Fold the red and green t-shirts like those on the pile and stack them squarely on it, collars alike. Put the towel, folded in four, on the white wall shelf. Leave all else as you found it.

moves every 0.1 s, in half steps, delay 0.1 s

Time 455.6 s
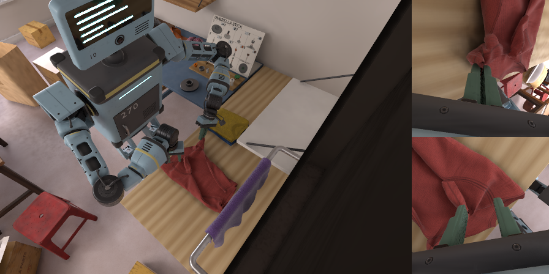C554 R450741390499600502400499493040e408683327 L481749427465581453432444452003e511686527

R458494454516522490500
R457494453517522489500
R457498453517522489500
R457500453516522490505
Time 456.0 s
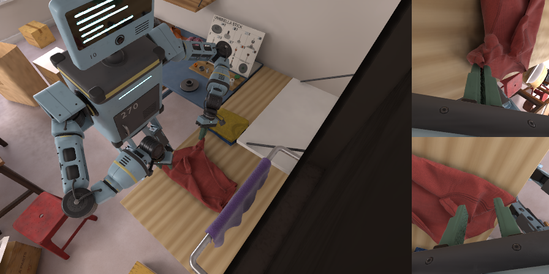C554 R440740380509599514401507510040e387683317 L481749427465581453432444452003e511686527

R458500457517522492500
R459502459518522493500
R459506459518522496500
R459508459518524499500
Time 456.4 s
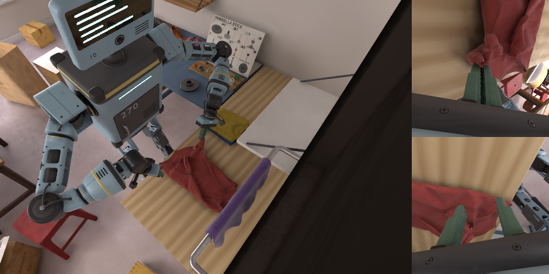C554 R432740371518595524405511528045e362681312 L481749427465581453432444452003e511686527

R459512459518524499500
R461516457518524496500
R459518459518524496500
R462518461517522497500
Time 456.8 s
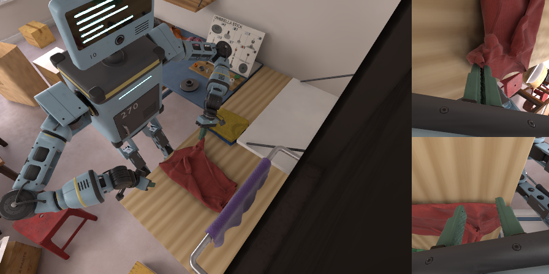C554 R423743362525591534412507546045e342677313 L481749427465581453432444452003e511686527

R478510477510512499500
R493504490503504500500
hold
hold
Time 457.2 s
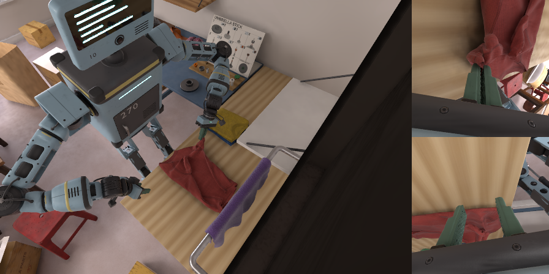C554 R419745357528588537416505554045e333673316 L481749427466582453432444452003e511686527

L499478493511494497500
L496458487524486496500
L489448477526482495500
L481448469524480493500
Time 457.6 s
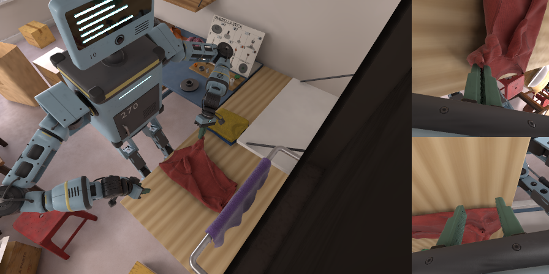C554 R419745357528589537416505553045e333673316 L481743425470587461435451442003e512686523

L472452460524480493500
L467458454524480493500
R500500500 L464468449523480492500
L461478443523478492500
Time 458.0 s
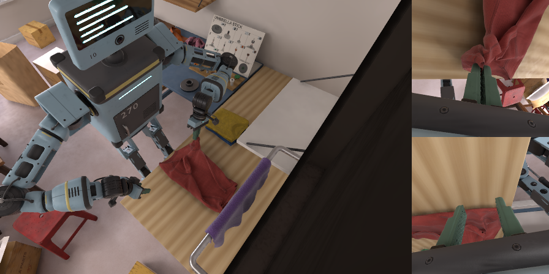C554 R419745357528589537416505553045e333673316 L474733416480594473442466426003e517688504

L457492442523478492500
L455506443521478490500
L458516443520478489500
L460524444520478489500
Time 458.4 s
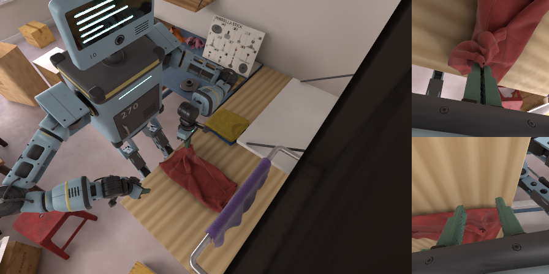C554 R419745357528589537416505553045e333673316 L465732404490599487454484413003e516691476

L461532449519478487500
L464538451519478487500
L468544456517478486500
L469550460517480486500e453496423
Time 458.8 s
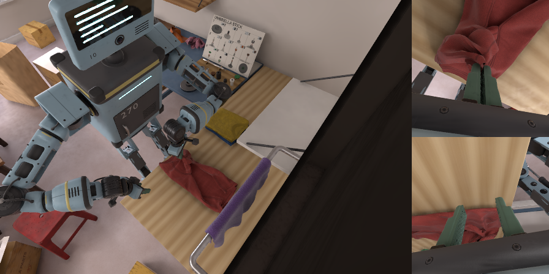C554 R419745357528589537416505553045e333673316 L457740393500600501468501405003e507694454

L475554466516480485500e456486429
L481556469517478483500e448496439
L483556477516478485500
L487550484513480485500
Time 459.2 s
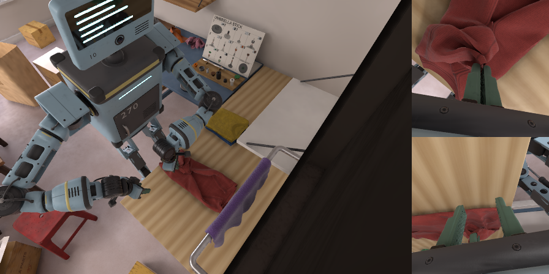C554 R419745357528589537416505553045e333673316 L452752385511598515485517403003e496693439

L494530491507488490500
hold
hold
L500500500500500500500
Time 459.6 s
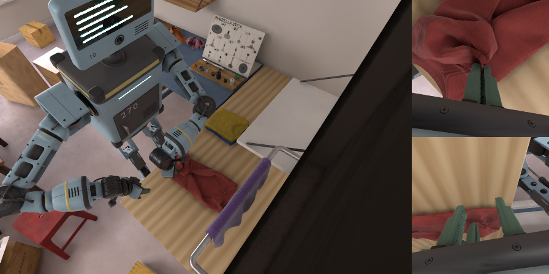C554 R419745357528589537416505553045e333673316 L451757384515597521493522403003e489695434

L500500500
hold
hold
L500508497
L499516493
